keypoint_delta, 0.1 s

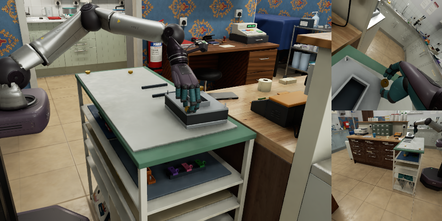R 80 348 845, 0 100 1, 36 1 -93, 32, tips 14 24 124, 23 71 125, 6 71 125, -10 41 60, -22 40 54. Base. Camera 1294, 1 40 92, 100 -2 0

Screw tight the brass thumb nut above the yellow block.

R498500501474501484527500512t500499500i500499500m500499500r500501503l501499503 B500500500
